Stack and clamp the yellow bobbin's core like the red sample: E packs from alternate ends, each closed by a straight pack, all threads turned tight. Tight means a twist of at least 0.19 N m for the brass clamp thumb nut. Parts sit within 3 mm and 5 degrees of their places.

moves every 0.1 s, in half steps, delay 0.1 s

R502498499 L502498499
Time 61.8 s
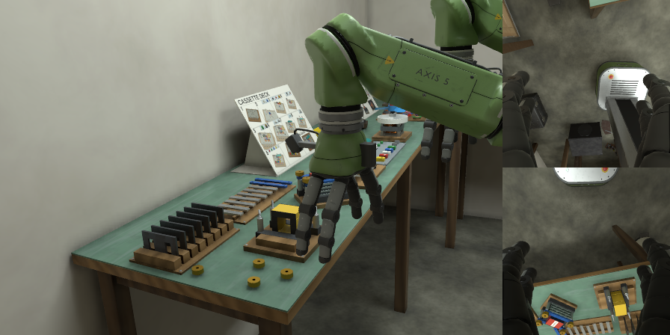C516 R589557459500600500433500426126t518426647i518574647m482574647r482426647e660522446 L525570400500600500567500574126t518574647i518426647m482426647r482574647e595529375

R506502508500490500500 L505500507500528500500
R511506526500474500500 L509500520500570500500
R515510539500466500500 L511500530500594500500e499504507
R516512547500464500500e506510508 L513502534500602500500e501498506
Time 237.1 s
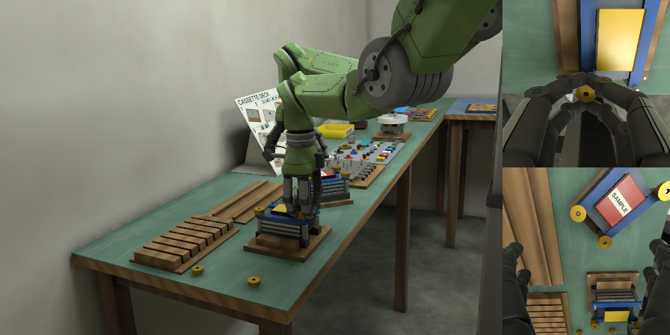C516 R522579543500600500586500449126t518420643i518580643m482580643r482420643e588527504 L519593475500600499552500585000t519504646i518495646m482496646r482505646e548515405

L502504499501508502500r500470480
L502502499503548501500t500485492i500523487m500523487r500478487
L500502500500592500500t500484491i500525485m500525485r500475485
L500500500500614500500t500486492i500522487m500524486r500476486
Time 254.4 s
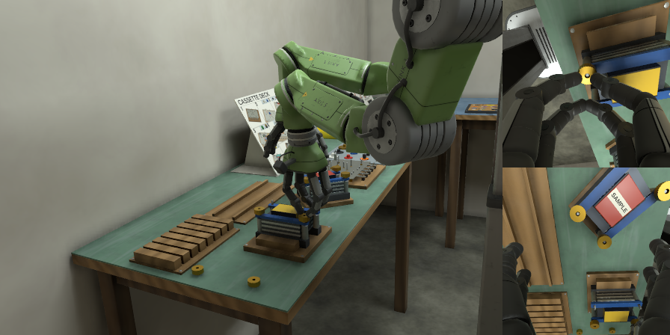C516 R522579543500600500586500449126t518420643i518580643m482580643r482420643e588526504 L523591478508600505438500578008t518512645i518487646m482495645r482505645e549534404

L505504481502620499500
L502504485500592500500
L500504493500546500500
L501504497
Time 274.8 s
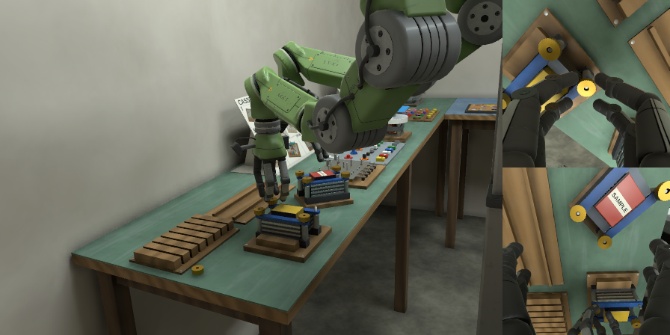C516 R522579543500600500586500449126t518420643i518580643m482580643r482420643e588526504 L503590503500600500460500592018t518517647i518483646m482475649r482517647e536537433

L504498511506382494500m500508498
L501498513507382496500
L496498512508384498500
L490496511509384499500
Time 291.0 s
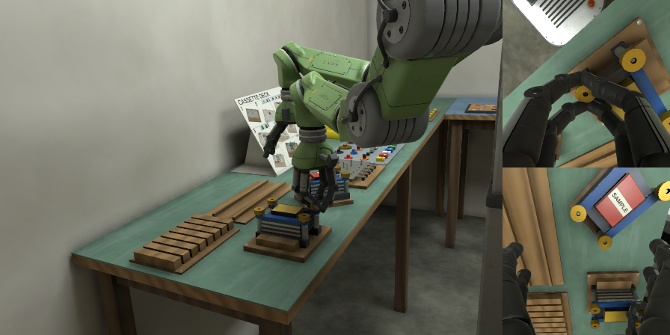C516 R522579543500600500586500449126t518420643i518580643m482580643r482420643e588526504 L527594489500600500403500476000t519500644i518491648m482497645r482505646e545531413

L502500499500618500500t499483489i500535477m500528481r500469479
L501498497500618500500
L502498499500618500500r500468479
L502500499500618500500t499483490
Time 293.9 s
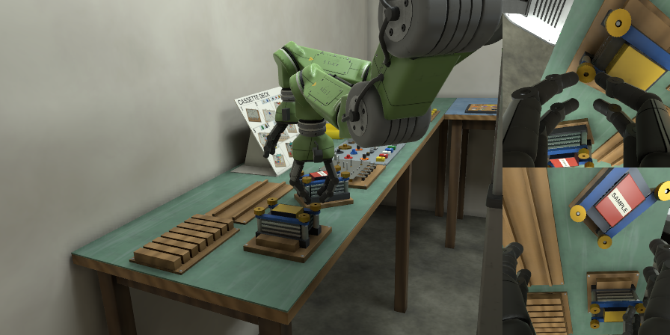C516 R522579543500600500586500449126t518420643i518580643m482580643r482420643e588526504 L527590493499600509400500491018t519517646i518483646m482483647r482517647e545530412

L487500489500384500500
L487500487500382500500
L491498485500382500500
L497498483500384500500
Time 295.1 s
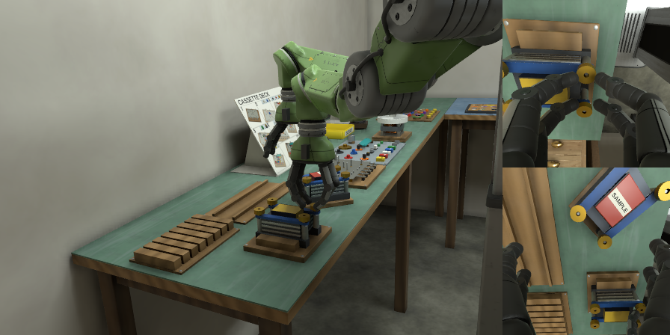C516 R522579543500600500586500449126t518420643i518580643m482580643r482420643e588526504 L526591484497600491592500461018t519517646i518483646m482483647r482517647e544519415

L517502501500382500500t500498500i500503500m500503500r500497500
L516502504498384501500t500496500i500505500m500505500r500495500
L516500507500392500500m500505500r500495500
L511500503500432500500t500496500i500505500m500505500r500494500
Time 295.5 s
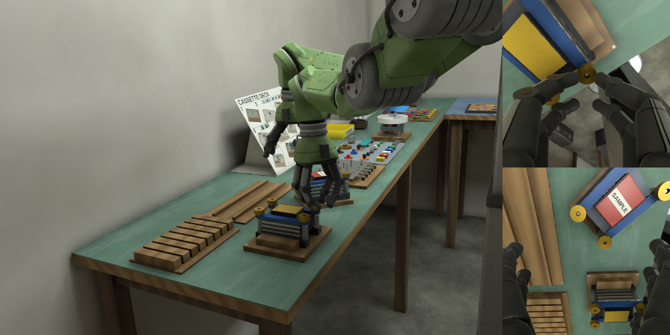C516 R522579543500600500586500449126t518420643i518580643m482580643r482420643e588526504 L530591485505600491588500547015t519515646i518485647m482485647r482515647e544517416

L506502499500476500500t500496501i500505500m500505500r500494500
Lt500496501i500505500m500505500r500494500
Lt500495500i500501500m500505500r500494500
L501504497500510500500t500498499i500503499m500502499r500498499
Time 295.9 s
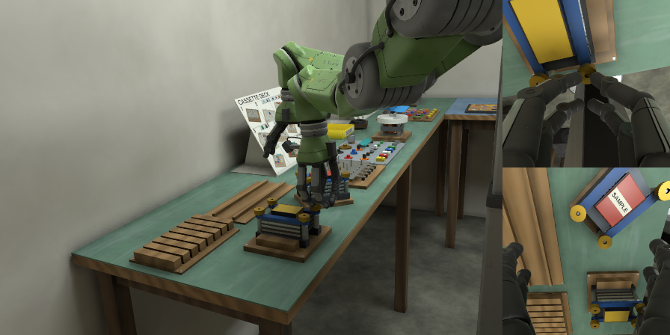C516 R522579543500600500586500449126t518420643i518580643m482580643r482420643e588526504 L531591486507600494570500572008t519511647i518487647m482491647r482508647e544517415

L496506493500550500500t500489495i500517493m500513493r500487493
L489506490500594500500t500481489i500529484m500525484r500475484
L486506492497616499500t499475485i500537477m500532478r500468478
L483506494497620499500m500530480
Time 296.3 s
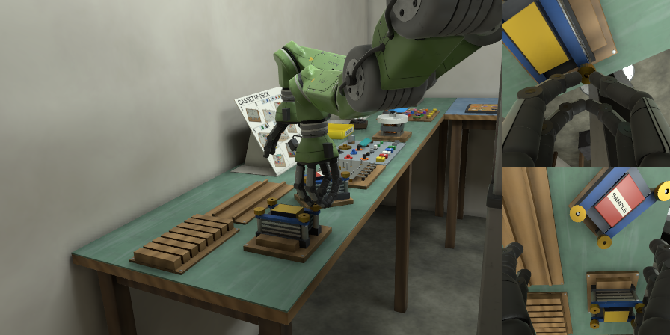C516 R522579543500600500586500449126t518420643i518580643m482580643r482420643e588526504 L529591485504600492590500543008t519511647i518487647m482494645r482505645e544518415

L483506499500620500500r500470480
L485506502500622500500
L487506505498622501500
L486506508498620501500
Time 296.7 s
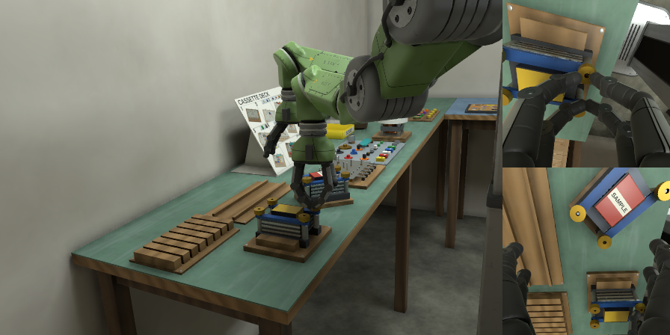C516 R522579543500600500586500449126t518420643i518580643m482580643r482420643e588526504 L526591485496600492590501457008t519511647i518487647m482495645r482504645e544522414

L490506511497620499500
L494506513498620501500
L498506515498620501500
L502506515498620501500
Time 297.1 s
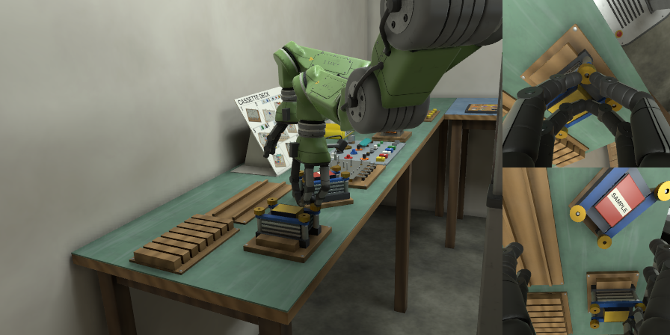C516 R522579543500600500586500449126t518420643i518580643m482580643r482420643e588526504 L523591488491600499523501403008t519511647i518487647m482495645r482504645e545526413

L505506513498620501500
L508506514500620500500
L512506512500620500500
L514506508501620502500
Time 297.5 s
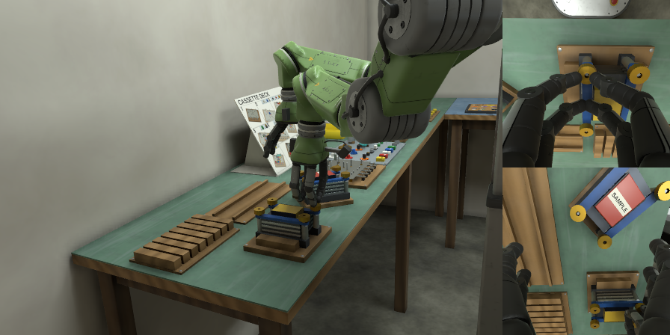C516 R522579543500600500586500449126t518420643i518580643m482580643r482420643e588526504 L524591492493600506439501421008t519511647i518487647m482495645r482504645e545529413

L516506504501620502500
L517506501501620502500
L518506499500620500500
L517506494500620500500
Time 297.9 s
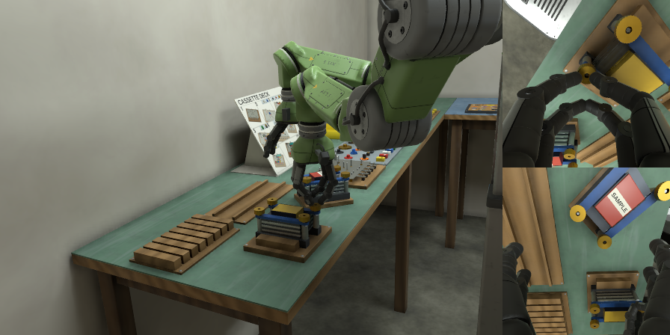C516 R522579543500600500586500449126t518420643i518580643m482580643r482420643e588526504 L527591493500600510400501498008t519511647i518487647m482495645r482504645e545532412

L517506490501620502500
L515506486501620502500
L511506484500620500500
L509506483500622500500
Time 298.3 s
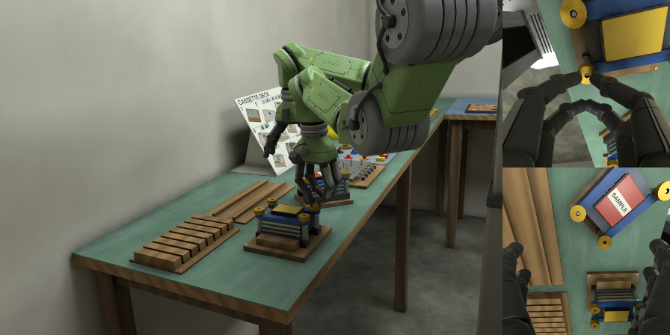C516 R522579543500600500586500449126t518420643i518580643m482580643r482420643e588526504 L531591492507600506435500576008t519511647i518487647m482495645r482504645e545534413

L505506481500620500500
L500506481501612497500
L500506488499572498500
L501506495e499548503
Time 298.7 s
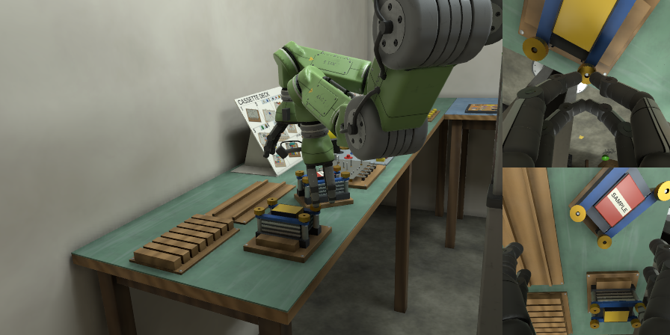C516 R522579543500600500586500449126t518420643i518580643m482580643r482420643e588526504 L532591488509600498516500599008t519511647i518487647m482495645r482504645e544536414

L502506496500506500500
hold
Li500536478m500529481
Lt500482490i500528485m500521488r500479487
Lt500495497i500511495m500503498r500497497
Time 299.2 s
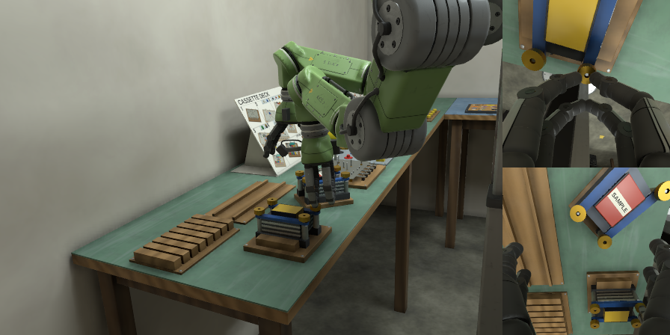C516 R522579543500600500586500449126t518420643i518580643m482580643r482420643e588526504 L532591487508600497527500596008t519511647i518487647m482495645r482505645e544536415

Lt500505499i500498499m500490501r500511501
Lt499506500i500495500m500489502r500512502
L502504499t499507501m500490502r500510502
Lt499507502i500494501
Li500495501
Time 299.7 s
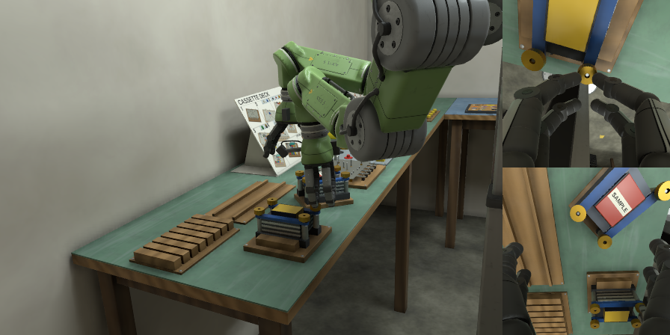C516 R522579543500600500586500449126t518420643i518580643m482580643r482420643e588526504 L532591487509600497527500596014t518515646i518486646m482485646r482515646e544536415

L502500499500494500500t501500500i500495501
L501494506502452499500t500498500i500499501
L500492512500408500500i500501500
L499494514500388500500t500499500i500502500
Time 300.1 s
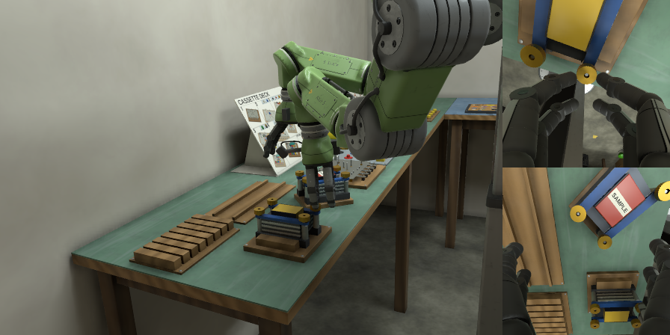C516 R522579543500600500586500449126t518420643i518580643m482580643r482420643e588526504 L532591488510600499512500599021t519518647i518481647m482483647r482517647e544536414

L496498516501384502500
L491500512500382500500
L490498511500382500500
L488498507500384500500
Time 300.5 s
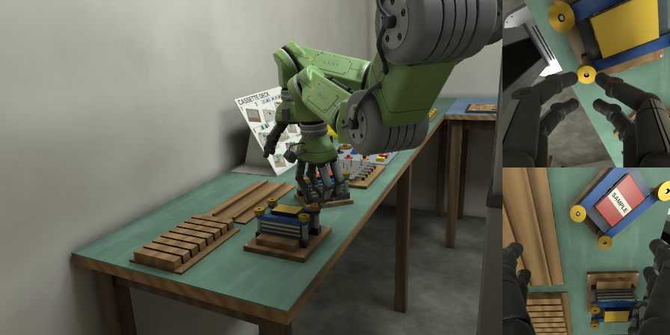C516 R522579543500600500586500449126t518420643i518580643m482580643r482420643e588526504 L531591492507600506432500573019t518517647i518483647m482483647r482517647e545533413

L484500505501384502500
L484500500501382502500
L485500498500382500500
L486500492500384500500
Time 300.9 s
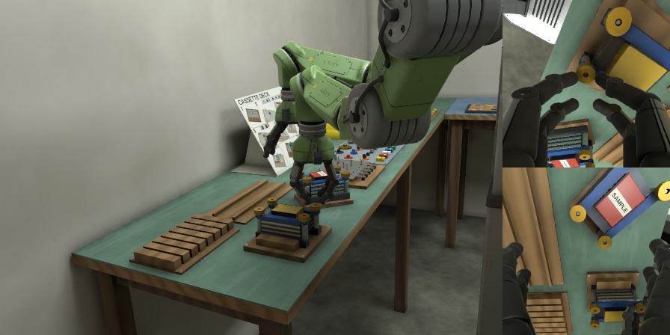C516 R522579543500600500586500449126t518420643i518580643m482580643r482420643e588526504 L527591493499600509400500492019t518517647i518483647m482483647r482517647e545530412

L487498489500384500500
L489498486500384500500
L492500484500382500500
L496500481500382500500
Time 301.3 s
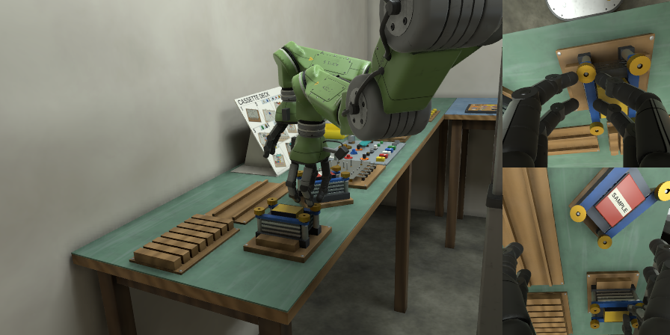C516 R522579543500600500586500449126t518420643i518580643m482580643r482420643e588526504 L524590491493600506442500418019t518517647i518483647m482483647r482517647e545527412

L499500482501382502500
L503500482498384501500
L507498484500384500500
L510498485500382500500
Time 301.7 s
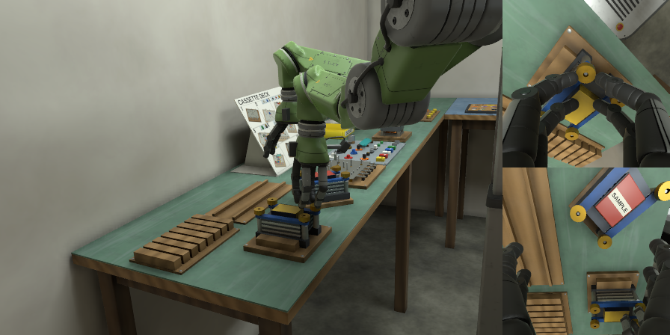C516 R522579543500600500586500449126t518420643i518580643m482580643r482420643e588526504 L523591487491600497528500404019t518517647i518483647m482483647r482517647e544523414

L512500486500382500500
L514500489500382500500
L517500494500382500500
L519502496500384500500
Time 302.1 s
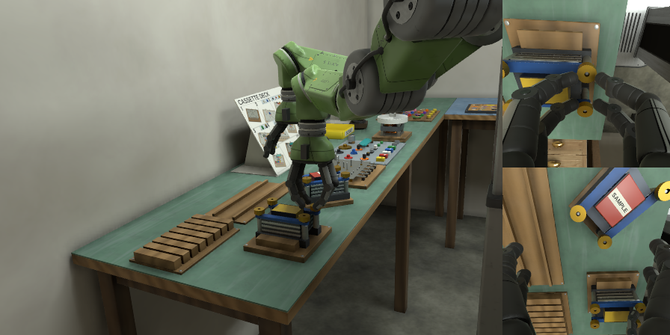C516 R522579543500600500586500449126t518420643i518580643m482580643r482420643e588526504 L526591484497600491592500461019t518517647i518483647m482483647r482517647e544518415

L519502500500384500500t500496500i500503500m500503500r500497500
L516502504500382500500t500494500i500505500m500505500r500495500
L516502507500390500500t500494500i500505500m500505500r500495500
L511500503498432501500t500494500i500506500m500505500r500495500
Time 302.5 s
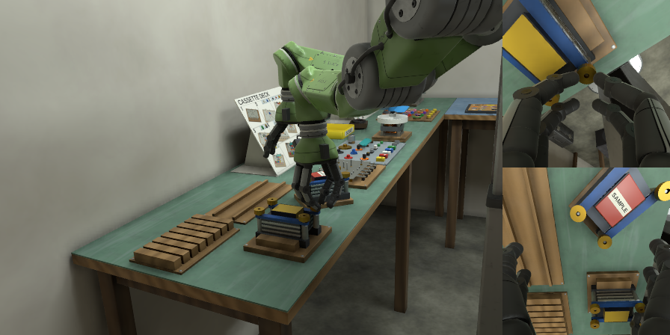C516 R522579543500600500586500449126t518420643i518580643m482580643r482420643e588526504 L530591485505600492588500547014t518514647i518485647m482485647r482515647e544517416

Lt500494500i500506500m500505500r500494500
L502502499500498500500t500494500i500501500m500505500
L501504497t500499499i500501499m500505500r500494500
L500504496500508500500t500496498i500505498m500502499r500498499
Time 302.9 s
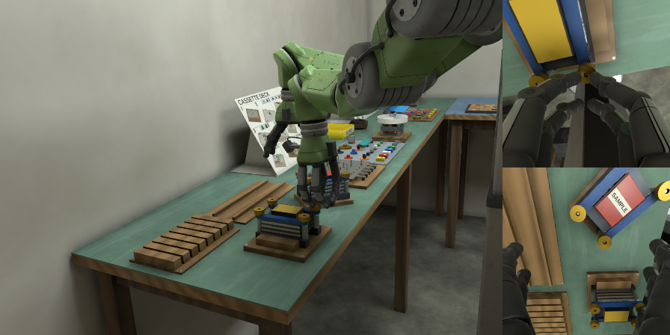C516 R522579543500600500586500449126t518420643i518580643m482580643r482420643e588526504 L531591486507600493570500571008t518510648i518486648m482491647r482509647e544517416

L493506492500550500500t500487494i500519492m500513493r500486493
L489506490500596500500t500478489i500530484m500525485r500475484
L485506490500616500500t500472484i500538477m500532479r500468478
L483506494498620501500
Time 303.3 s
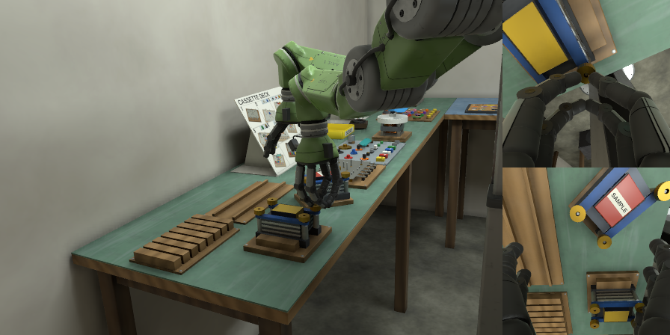C516 R522579543500600500586500449126t518420643i518580643m482580643r482420643e588526504 L530591485504600492591500542008t518510647i518486647m482494645r482505645e544518415

L483506499498620501500m500530480r500470480
L483506503498620501500
L484506508498620501500
L487506510498620501500
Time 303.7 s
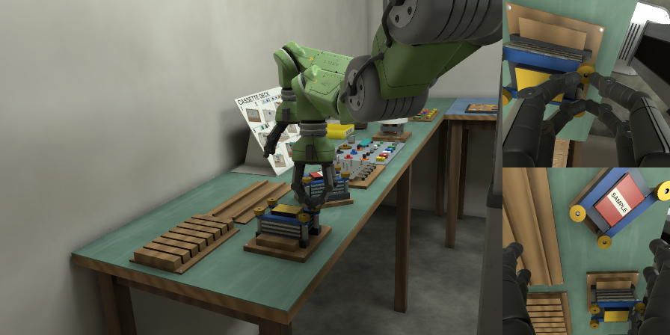C516 R522579543500600500586500449126t518420643i518580643m482580643r482420643e588526504 L526591485496600492590501457007t518510647i518486647m482495645r482505645e544522414

L489506513498620501500
L493506516498620501500
L498506515500620500500
L500506516500620500500
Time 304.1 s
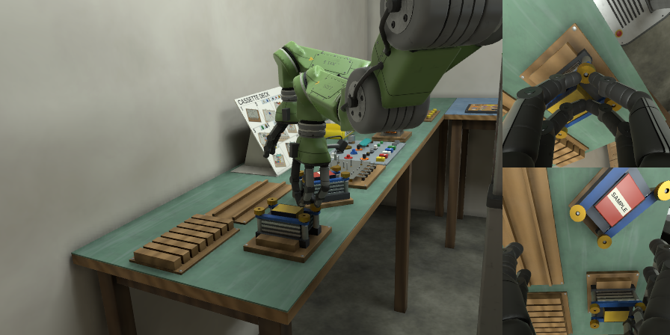C516 R522579543500600500586500449126t518420643i518580643m482580643r482420643e588526504 L523591488491600498523500403008t518510647i518486647m482495645r482505645e545526413

L507506515498620501500
L511506514499620503500
L514506512501620502500
L517506509500620500500
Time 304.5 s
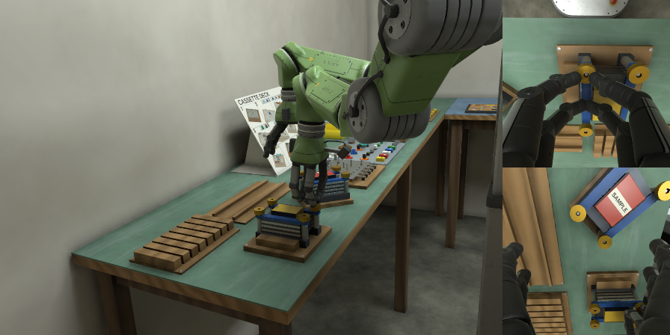C516 R522579543500600500586500449126t518420643i518580643m482580643r482420643e588526504 L524591491493600506439500421008t519510647i518486647m482495645r482505645e545529413

L517506506500620500500
L520506502500620500500
L520506498500620500500
L519506493500622500500
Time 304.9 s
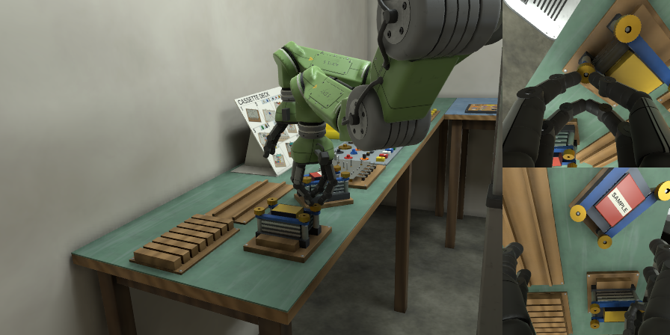C516 R522579543500600500586500449126t518420643i518580643m482580643r482420643e588526504 L527591493500600509400500497007t519510647i518486647m482495645r482505645e545532413

L519506489500622500500
L515506486502620499500
L512506481502620499500
L509506480500622500500
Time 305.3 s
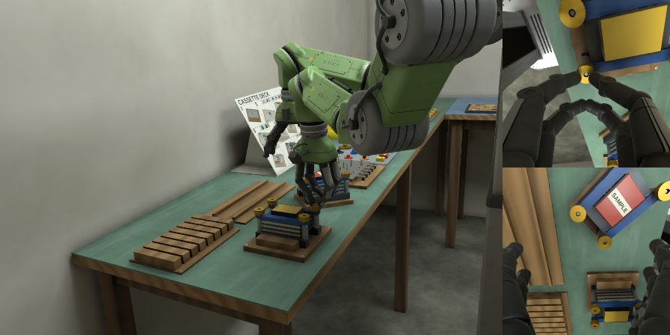C516 R522579543500600500586500449126t518420643i518580643m482580643r482420643e588526504 L531591492507600506435500576008t519510647i518486647m482495645r482505645e545534413

L504506479500622500500
L502506480500612500500
L499506487500570500500
L500506493499528498500
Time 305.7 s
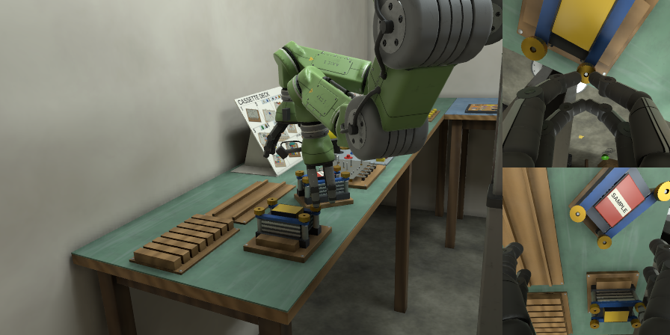C516 R522579543500600500586500449126t518420643i518580643m482580643r482420643e588526504 L532591488509600499516500599008t519510647i518486647m482495645r482505645e544536414

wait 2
Lt500475486i500535480m500527483r500473483
Lt500487493i500521490m500512493r500488493
Lt500502498i500504497m500495500r500505500
Lt500507499i500497499m500488501r500512501
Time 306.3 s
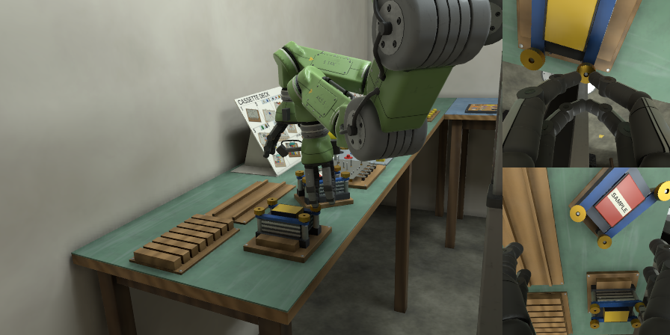C516 R522579543500600500586500449126t518420643i518580643m482580643r482420643e588526504 L532591488509600498527500596008t519510647i518486647m482495645r482505645e544536415

Lt499508500i500496500m500489502
Lt499508501i500495501
Lt499507501i500495501
Lt500501500i500495501
